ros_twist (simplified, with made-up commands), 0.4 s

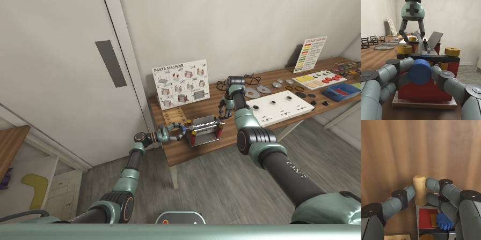R 668 -269 95, 0 1 -100, -95 -30 0, 12, tips 0 -16 146, 12 13 146, -12 13 146. L 554 -12 97, 29 -96 4, -96 -29 0, 21, tips 0 20 145, 12 -17 146, -12 -19 145. Base. Head 0 49. Camera 132 -1 671, 65 0 -76, 0 -100 0

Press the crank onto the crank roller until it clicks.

right_twist: {linear: {x: -0.017, y: -0.005, z: -0.057}, angular: {x: 0.00, y: -0.02, z: -0.02}}
right_gripper: {position: 0.000}
right_thumb: {thumb_x: 0.000, thumb_y: -0.010, thumb_z: 0.004}
right_index: {index_x: 0.000, index_y: 0.011, index_z: 0.005}
right_middle: {middle_x: 0.000, middle_y: 0.011, middle_z: 0.005}
left_twist: {linear: {x: 0.000, y: 0.000, z: 0.000}, angular: {x: 0.00, y: 0.00, z: 0.00}}
left_gripper: {position: 0.006}
left_thumb: {thumb_x: 0.000, thumb_y: 0.000, thumb_z: 0.000}
left_index: {index_x: 0.000, index_y: 0.000, index_z: 0.000}
left_middle: {middle_x: 0.000, middle_y: 0.000, middle_z: 0.000}
cmd_vel: {linear: {x: 0.000, y: 0.000}, angular: {z: 0.000}}
head: {pan: 0.00, tilt: 0.00}
